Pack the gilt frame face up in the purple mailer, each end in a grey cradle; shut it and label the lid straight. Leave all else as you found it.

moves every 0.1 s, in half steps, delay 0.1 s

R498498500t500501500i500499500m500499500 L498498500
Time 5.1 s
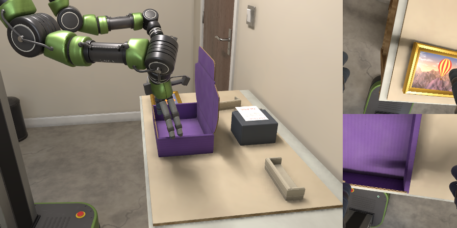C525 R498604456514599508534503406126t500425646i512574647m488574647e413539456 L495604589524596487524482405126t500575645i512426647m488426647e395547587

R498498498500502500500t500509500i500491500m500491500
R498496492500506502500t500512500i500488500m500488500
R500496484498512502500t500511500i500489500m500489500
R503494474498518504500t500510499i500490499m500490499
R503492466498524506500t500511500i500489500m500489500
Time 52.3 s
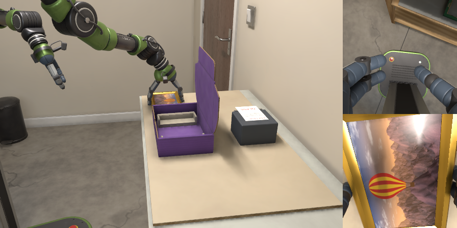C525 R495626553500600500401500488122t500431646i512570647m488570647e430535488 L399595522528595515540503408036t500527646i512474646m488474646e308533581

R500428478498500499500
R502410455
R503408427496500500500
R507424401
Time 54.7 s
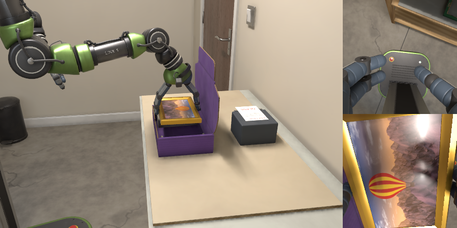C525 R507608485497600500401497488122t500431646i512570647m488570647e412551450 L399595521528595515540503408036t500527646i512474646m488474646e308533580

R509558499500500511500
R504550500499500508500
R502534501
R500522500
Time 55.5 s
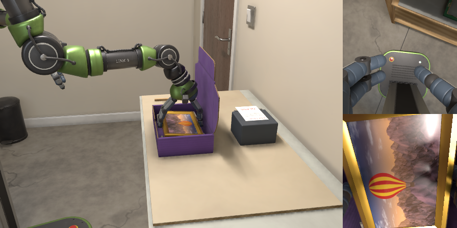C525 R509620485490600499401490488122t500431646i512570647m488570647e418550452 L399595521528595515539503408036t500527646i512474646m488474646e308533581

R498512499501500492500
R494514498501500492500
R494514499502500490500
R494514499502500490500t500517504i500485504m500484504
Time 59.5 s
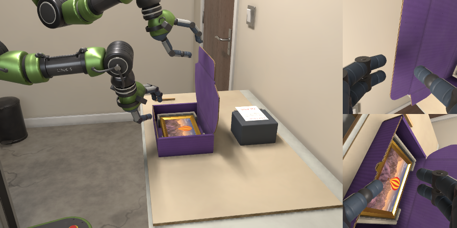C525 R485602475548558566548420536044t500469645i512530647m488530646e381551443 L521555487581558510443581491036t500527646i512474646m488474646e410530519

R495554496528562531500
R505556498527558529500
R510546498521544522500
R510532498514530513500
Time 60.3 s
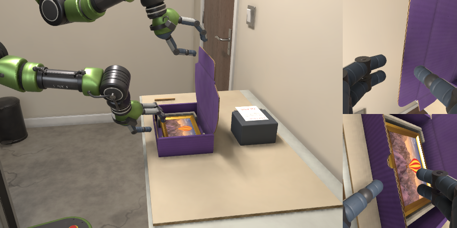C525 R487614474561557554570429496044t500469645i512530647m488530646e380551444 L521554487581558509443582493036t500527646i512474646m488474646e410530519

hold
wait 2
R497498503 L497498503
L496496505
hold
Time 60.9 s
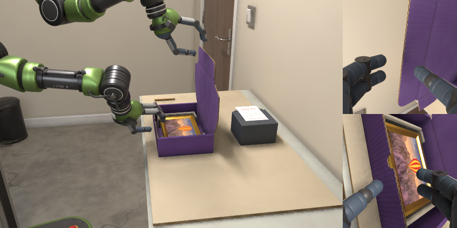C525 R487614474561557554570429496044t500469645i512530647m488530646e380551444 L521554487581558510443582493036t500527646i512474646m488474646e410530519

R497498503
hold
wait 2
R497506501 L504504502
R496516500 L510510502
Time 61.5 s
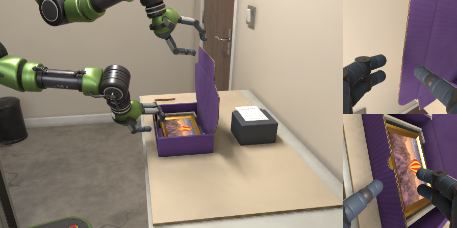C525 R487614474561557554570429496044t500469645i512530647m488530646e380551443 L521554487581558510443582493036t500527646i512474646m488474646e410530519

R493530501 L520522504
R493538501500498500500 L526532505t500495500i500504500m500503500
R491536501 L524540504t500494500i500505500m500504500
R489524500 L518542503t500494500m500504500
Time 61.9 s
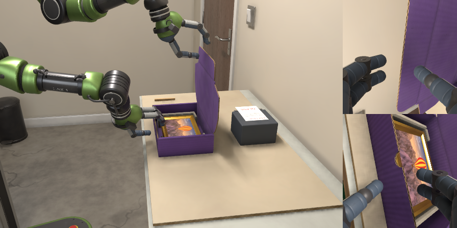C525 R486619474561557555570429496044t500469645i512530647m488530646e381552444 L525558488581558510443582493033t500525646i512476646m488476646e413528519

R489512500 L510536502t500494500i500505500m500504500
L504526502t500494500i500505500m500504500
L499514502t500494499i500505500m500504500
Lt500494499i500505500m500504500
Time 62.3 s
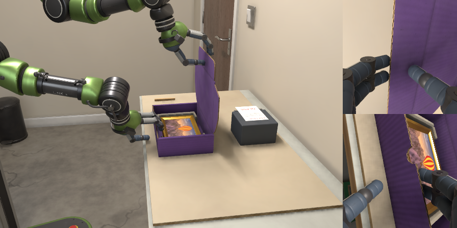C525 R485622474561557555570429496044t500469645i512530647m488530646e381552444 L528565488581558510443582493020t500518646i512482646m488480646e414527519

Lt500495500i500505500m500504500
L496500500501500498500t500501500i500502500m500504500
L491500501502500494500t500499500m500501500
L485504500503500488500t500491496i500507497m500506498
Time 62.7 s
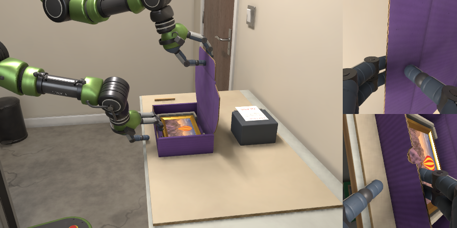C525 R485622474561557555570429496044t500469645i512530647m488530646e381552444 L528565488582557510443582493015t500515646i512484647m488484647e413527519

L478508500503500477500t500482492i500514494m500512495
L472510499504500471500t500478489i500518492m500517493
L470510498503500467500t500482491
L472508499504500465500i500517493m500515494
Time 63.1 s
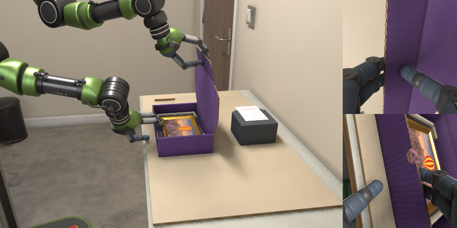C525 R485622474561557555570429496044t500469645i512530647m488530646e381552444 L524566488588547511454588495005t500508643i512487645m488487645e405534521

L477510499503500467500
L481514498503500467500
L481516498504500471500
L481518498503500473500
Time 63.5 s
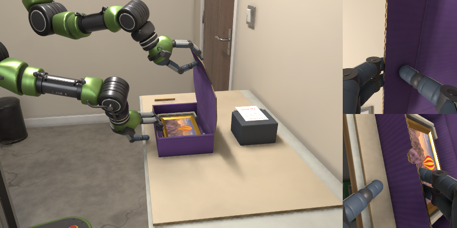C525 R485622474561557555570429496044t500469645i512530647m488530646e381552444 L521568487595529512471596496003t500507642i512487645m488487645e396540523

L483520499503500477500t500487494i500517493m500515494
L485524500502500479500
L487526501503500484500t500489495i500518492m500516493
L487528501503500484500
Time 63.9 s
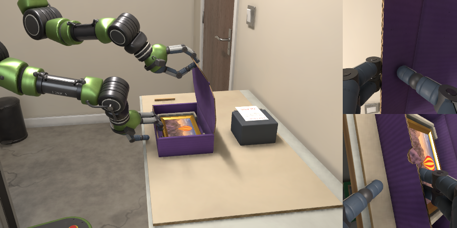C525 R485622474561557555570429496044t500469645i512530647m488530646e381552444 L518570487598516512484599498001t500504641i512487646m488486646e392542524

Ri500500499 L491530501502500486500t500492497i500519491m500517492
L493534501502500486500
L495536502502500486500t500495498i500520491m500518492
L497538503504500484500t500496498
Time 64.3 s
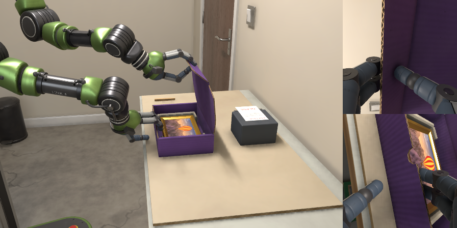C525 R485622474561557555570429496044t500469645i512531646m488530646e381552444 L517573487599506512494600499000t500502640i512488645m488487645e389543524

L499538502504500484500i500518492
Ri500499500 L501534503503500484500t500494497m500515493
L503532503502500486500t500492496i500516493m500513494
L504528502501500487500i500515493
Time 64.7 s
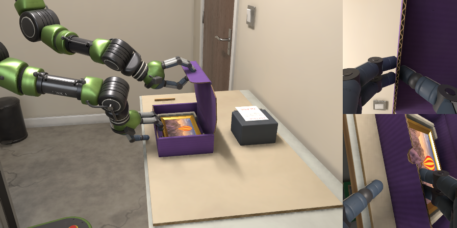C525 R485622474561557555570429496044t500469645i512530646m488530646e381552444 L517577487599496512504600501000t500505642i512490645m488490644e390543524

L502524501501500492500
L501518503502500494500
L499508502502500501500t500490495
L495500502499500506500
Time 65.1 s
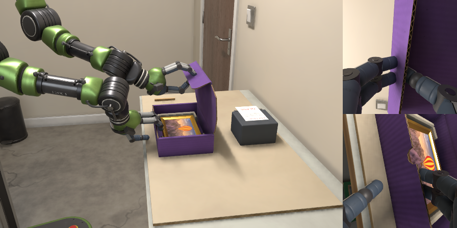C525 R485622474561557555570429496044t500469645i512530646m488530646e381552444 L518580487599489512511599501000t500506643i512490645m488490644e391542523

L493488501498498514500
L491480501498500521500
L493472501499500523500
L495468502498500525500t500491496i500512495m500510496
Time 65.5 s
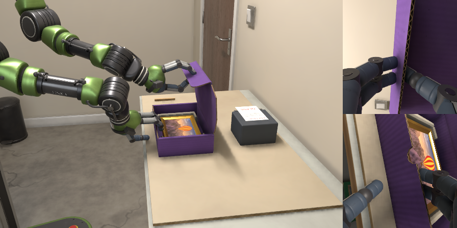C525 R485622474561557555570429496044t500469645i512530646m488530646e381552444 L517577487599497512503600501000t500506642i512490644m488490644e389544524

L497468501497500523500t500497499i500504499m500503499
L499468502498500521500t500501500i500499500m500499500
R499496502 L502474501498500514500t500503501i500498500m500498500
R502492501 L502480501498500510500t500504500i500497499m500497499
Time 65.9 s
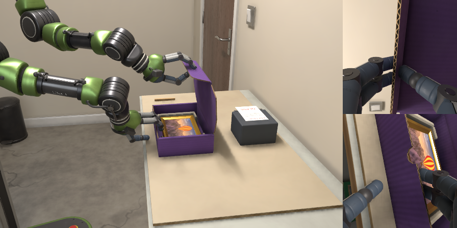C525 R485622474561557555570429496044t500469645i512530646m488530646e381552444 L517573487599511512489599499000t500506643i512489645m488489645e390543524

R506478502 L499488502t500505500i500496499m500496499
R508466501 L495494502t500512501i500492501m500492501
R506460502 L483494499t500511502m500491502
R504464502 L467494497t500509502i500495502m500494502
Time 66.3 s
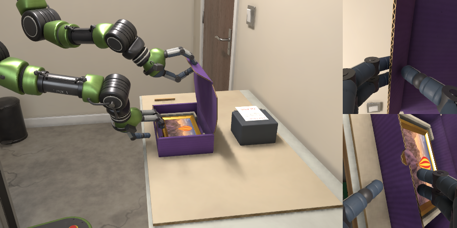C525 R487618474561557555570429496044t500469645i512530646m488530646e381552444 L518571487598514512486599498015t500515643i512483645m488483644e390543524

R499476502 L452492495m500498501
L443492495m500500501
L454492496t500501501i500499500
L468494497
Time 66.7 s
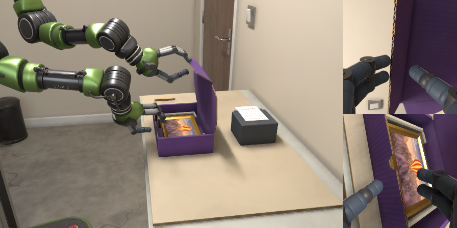C525 R487614474561557555570429496044t500469645i512530646m488530646e381552443 L510570486598514512486599498025t500521645i512480646m488479646e384546526

hold
hold
hold
hold
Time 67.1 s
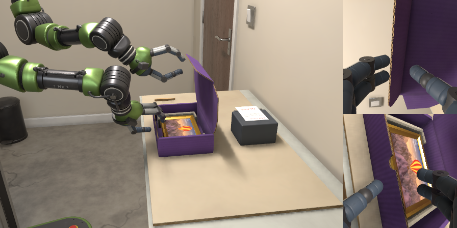C525 R487614474561557555570429496044t500469645i512530646m488530646e381552443 L508569485598514512486599499026t500522646i512479646m488479646e383546527

hold
R493486491503504503500t500504500i500496500m500496500 L491506511497500503500
R493472480503508508500t500505500m500495500 L483518523491498507500
R503454458507516514500i500496500 L479534545481498514500
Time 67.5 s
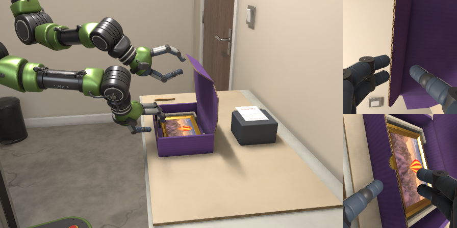C525 R487613473561558555571430495040t500471645i512528646m488528646e380551444 L507570486598515512485599497026t500522646i512479646m488479646e382547528

R521440440511522520500t500504500i500496500m500495500 L478544562472498521500
R551440426514526523500t500504500i500496500m500495500 L486548579466496524500
R579446423515528526500t500504500i500496500 L494546585462496527500
R598462422515530526500i500498500 L504540588462494527500
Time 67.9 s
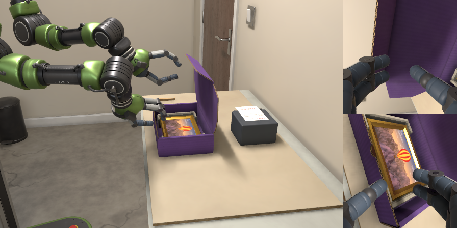C525 R492604463561561551577440481030t500476645i512524646m488523646e389553445 L504578497595529510474595481026t500522646i512479646m488479646e379549534

R609470423513530525500t500509497i500493498m500493498 L507536590461496529500
R611476419514530523500t500502500i500499500m500499500 L510528593461496529500
R608476420514532523500t500505498i500496499m500495499 L511524596461496529500
R606474434514530523500t500496502i500502501m500503501 L513522597462494527500
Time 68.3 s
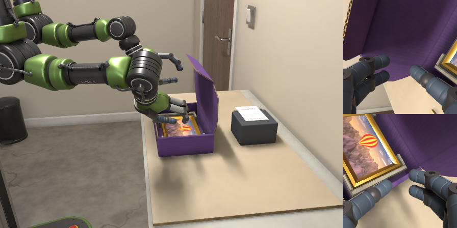C525 R511599449559566546580454462020t500482644i512520645m488518646e411552439 L506585513588547504459581459026t500522646i512479646m488479646e380549540

R604472460511528524500 L514522595462494527500
R593472496510520522500i500502501 L522522590461496529500
R574476525507514518500 L533520581461496529500
R543482531 L544518565461496529500
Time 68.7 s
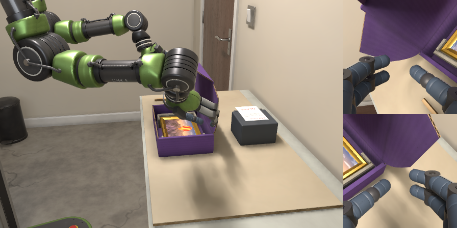C525 R529595443556571542579469447025t500478646i512521646m488521646e430546434 L509590528579561494448562441026t500522646i512479646m488479646e389546545

R518490519502504505500 L551516544462498527500
R501494507 L553514514465500526500
R497496501500500500500 L549510488468502523500
L536506476478502517500
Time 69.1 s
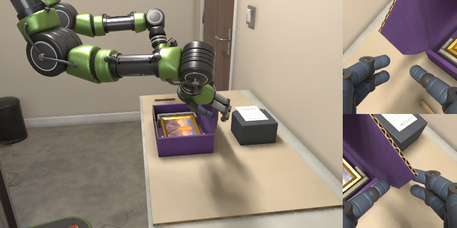C525 R533594446554573542579473444026t500478646i512521646m488521646e432545434 L518593534568570480440538430026t500522646i512479646m488479646e407537551

L520502478486502512500
L507500488
hold
hold
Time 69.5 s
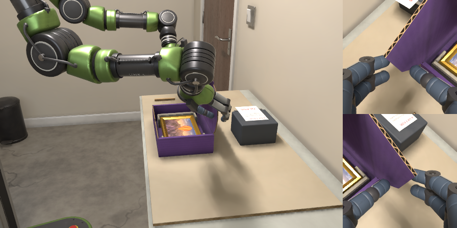C525 R533594446554573542579473445026t500478646i512521646m488521646e432545434 L522594531563573473437528427026t500522646i512479646m488479646e413532551

hold
hold
R498498506502502501500 L500498496498498499500
R498498510504504502500 L500496489497496501500
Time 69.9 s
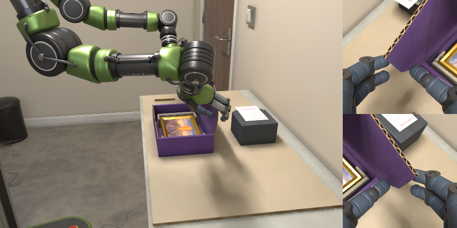C525 R533594446554573542579473445026t500478646i512521646m488521646e432545434 L522594531563573473437527427026t500522646i512479646m488479646e413532551

R498498521505506504500 L504496480495492502500
R498496530507510505500 L505494472490488502500
R497494533512518507500 L504494469485482504500
R494492530517526512500 L501494472480474507500
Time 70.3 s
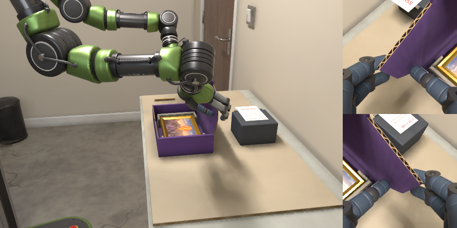C525 R533594450554573542577477440026t500478646i512521646m488521646e431546435 L524594527563573473440524423026t500522646i512479646m488479646e414532549

R491492520523538517500 L496492479472464510500
R487492514529546519500 L489492485467452512500
R485490509534554521500 L485490489462444512500
R482490507536560522500 L483490493460440511500
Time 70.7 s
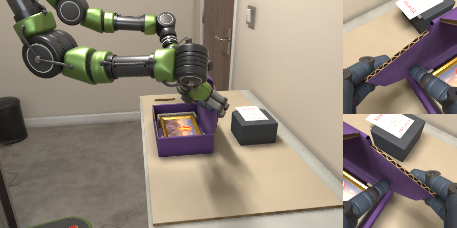C525 R532593453556573539562493422026t500478646i512521646m488522647e426548437 L524593523565573476459507409026t500522646i512479646m488478647e408536548

R480490507537562520500 L482490492459440511500t500501500
R480492507536562518500m500497499 L482492490459440509500
R479494508537558516500m500495499 L481494488458442506500m500504499
R477496512540556513500t500505499i500496500m500497499 L482496486460442502500t500495500i500504500m500503499
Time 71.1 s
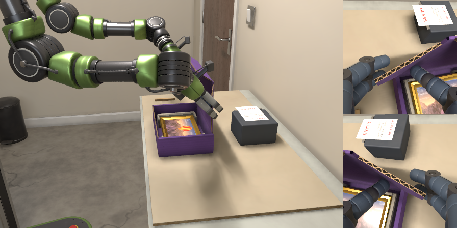C525 R530592454561572533529518406028t500478646i512521646m488525647e415551439 L521592522567572483494482402029t500522646i512479646m488475648e398542546

R477498514542552509500t500506499m500497499 L479498482457446499500i500505500m500503499
R473500517543548507500i500495500m500497499 L478498480458452497500t500495500m500503499
R474502521538540503500t500504500i500495500m500497499 L479500478462460492500t500494500i500505500m500503499
R475502524531530498500t500504500i500495500m500497499 L481502474470470489500t500495500i500505500m500503499
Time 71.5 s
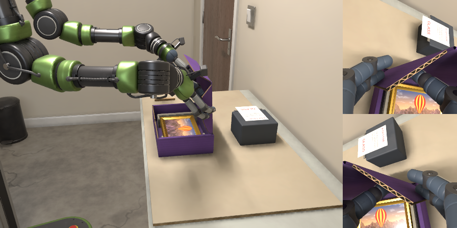C525 R526591455566569531499542409022t500483645i512517646m488528647e404553442 L518591519571569487524458412023t500517646i512483646m488471648e388547544

R477504523520520493500i500495500m500498499 L483504478481480490500t500495500i500505500m500503499
R481504518514512493500t500504500i500495500 L486504481489488491500t500494500i500505500m500502499
R488504512t500504500i500495500m500498499 L492504488t500495500i500505500
R492502508t500504501i500495500m500499500 L495502491498498495500t500494500i500505500m500501500
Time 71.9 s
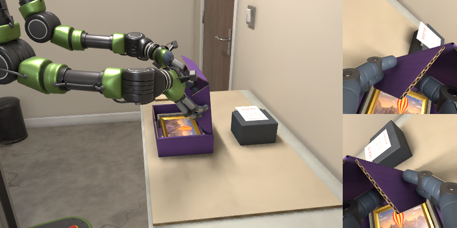C525 R523591459571563531489553416016t500488645i512511647m488529647e397553443 L516591516576564488532447421014t500510646i512489647m488471647e383548543

R491504505501500494500t500504501i500500499 L493504495501500492500t500499500i500501500m500501500
R488506503502500486500t500505500i500501499 L487506495502502486500t500494497i500505498m500506499
R477514503502498475500t500503498i500496498m500497499 L478512495504502476500t500489493i500510495m500511497
R469520502502498464500t500508495i500490497m500492498 L470518494507502464500t500486492i500513494m500514496
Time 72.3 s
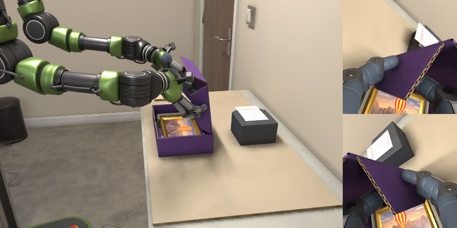C525 R522592459575559531491555417011t500493646i512512646m488529647e395553444 L515592515580559488529445421007t500505644i512490647m488473647e380549543

R463526500499496456500t500512493i500486495m500487497 L464524493510502456500
R461530499497496451500t500512493i500486494m500487497 L462528492514504452500i500512495
R461532499494496447500i500486494 L463532495517504451500
R464536498490494446500t500510495m500491498 L465536496521504450500i500513495m500510498
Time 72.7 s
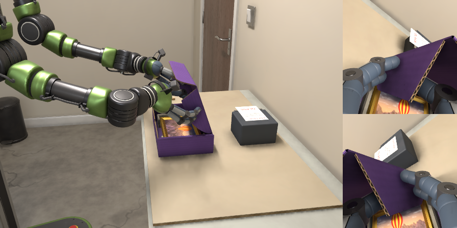C525 R516596458586539532506555417002t500497642i512509646m488524646e391553445 L509596514592539490514445418002t500503643i512491646m488476645e377550543

R468536497486494446500 L470538498527504451500
R475536498481494448500 L475538498531506452500t500492496i500510496m500507498
R479534498481494453500 L478532500531506459500t500497499i500503499m500502500
R483528499482496462500 L485526500528504466500t500501500i500499500m500498500
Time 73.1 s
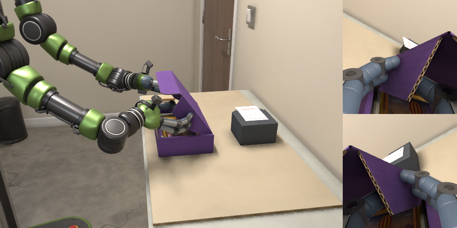C525 R511601457594513532524543413001t500497642i512509646m488522646e396553443 L504601514599513491498457410001t500503643i512492646m488478645e384548542

R489518500488496473500 L489518500520502478500t500502500i500498500m500496500
R493510501491498485500t500511494i500485494m500496499 Lt500503500i500497500m500494500
L496502500505500493500t500503500i500496500m500494500
L492500499506500496500t500517501i500488500m500491501
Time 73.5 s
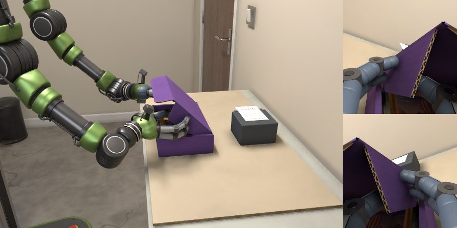C525 R510604457594501533531533411000t500497643i512508646m488519645e400553442 L503604514600502491492467406008t500507643i512489646m488474645e391546542

L479500498514502497500m500494501
L462500497528502497500m500498501
L438502497545502495500t500505501m500503500
L425500503557500494500t500508501i500493500m500499500
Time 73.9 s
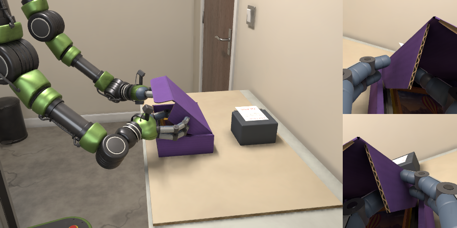C525 R510604457594501533531533411000t500496643i512508646m488519645e400553442 L499605513600501491491478403032t500522645i512478646m488468646e380549543

L424494524561500494500t500516501i500485500m500489500
L436486549557500494500t500522500i500478500m500480500
Rt500512494i500484493m500498499 L457474571547504496500t500518500i500482500m500485500
L473462578534508502500m500493500
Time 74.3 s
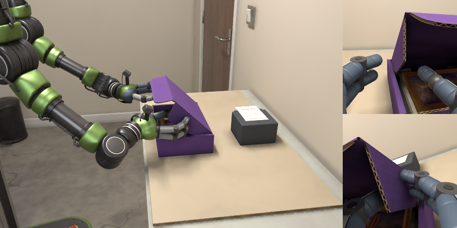C525 R510604457594501533531533411000t500496643i512509646m488519645e400553442 L487604518600501490490513401064t500540646i512462646m488456647e360553545

L482444562521516511500i500495500m500500499
L484428537511522520500m500501500
L489416506505524528500
L492416483503526534500
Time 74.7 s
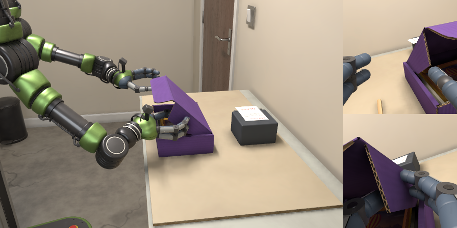C525 R510604457594501533531533411000t500496643i512508646m488519645e400553442 L484594528598510481479524405076t500547646i512454646m488454646e353553545

L505430458504526536500
L515448439505526539500
L526462418505526539500
L531472402507526540500
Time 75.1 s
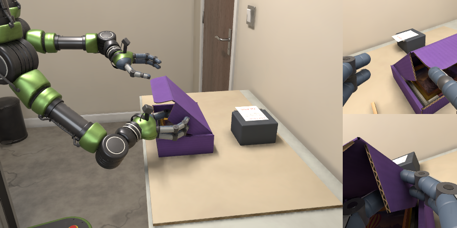C525 R510604457594501533531533411000t500496643i512509646m488519645e400553442 L485583520589531467460519410076t500547646i512454646m488454647e359553546

L527480392506524542500
L521488389506520542500
L512498401506516537500
L507506418505514530500
